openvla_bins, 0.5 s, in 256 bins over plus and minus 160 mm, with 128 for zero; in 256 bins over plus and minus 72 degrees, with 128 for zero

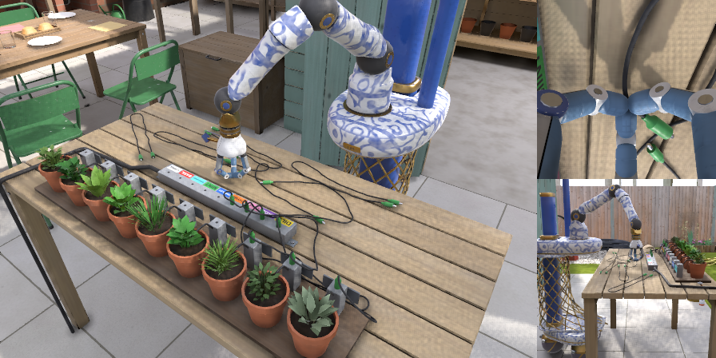R -107 -8 1233, 2 82 57, 84 -32 44, 0, tips 0 -7 133, 9 5 133, -5 3 132. Base. Camera 736, -1 -81 -58

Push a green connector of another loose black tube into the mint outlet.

127 141 139 128 143 139 0 128 128 128 128 128 128 128 128 128 128 128 128
